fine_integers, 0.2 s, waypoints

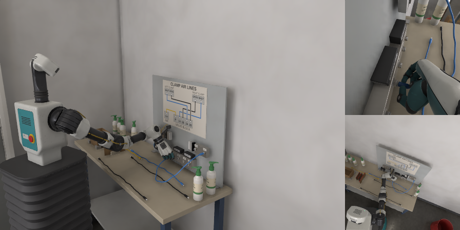R 655 -328 62, 52 0 -86, -44 -86 -26, 0, tips 16 37 106, 18 58 109, 6 45 63, -10 43 56, -22 42 51. Base. Camera -758 -1304 809, 80 55 -26, 56 -83 0
65452,-32750,6224,-27930,7681,-7808,0,1596,3663,10583,1822,5788,10864,634,4525,6319,-1018,4271,5577,-2211,4205,5126,0,0,0

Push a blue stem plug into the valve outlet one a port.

66233,-33185,6224,-27898,7860,-7852,12,2074,5601,9340,2224,3877,9520,638,4447,6291,-1056,4252,5577,-2120,4162,5059,55,5,-10
